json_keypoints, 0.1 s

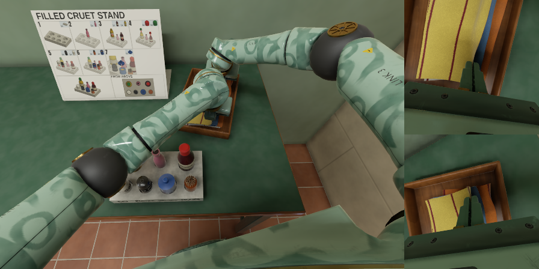R 695 -249 847, 45 -23 -86, -46 -89 1, 2. L 537 -163 846, 37 -19 -91, -46 -89 0, 2. Base. Head -15 56. Camera 149 -19 1326, 54 -14 -83, -26 -97 0
{"right": {"points": [641.7, -221.1, 950.3, 700.2, -239.3, 846.5, 690.1, -259.0, 846.7]}, "left": {"points": [492.7, -139.8, 955.0, 532.3, -172.8, 846.1, 542.3, -153.4, 846.1]}, "base": [0.0, 0.0, 0.000], "head": [-0.262, 0.977]}

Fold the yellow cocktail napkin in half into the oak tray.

{"right": {"points": [639.1, -225.5, 945.6, 698.3, -242.2, 841.8, 686.7, -264.9, 841.9]}, "left": {"points": [490.1, -143.9, 950.4, 530.0, -176.4, 841.5, 539.3, -158.6, 841.5]}}
